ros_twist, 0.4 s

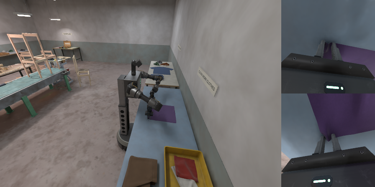R 311 -205 13, 0 0 -100, 100 -3 0, 23. L 319 190 13, 1 0 -100, 100 -3 1, 23. Base. Camera 372 -1493 1180, -13 85 -50, 99 16 2

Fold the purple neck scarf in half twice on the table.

right_twist: {linear: {x: -0.014, y: 0.001, z: -0.001}, angular: {x: 0.00, y: -0.01, z: 0.00}}
right_gripper: {position: 0.014}
left_twist: {linear: {x: -0.014, y: 0.002, z: -0.001}, angular: {x: 0.00, y: 0.00, z: 0.01}}
left_gripper: {position: 0.014}
cmd_vel: {linear: {x: 0.000, y: 0.000}, angular: {z: 0.000}}
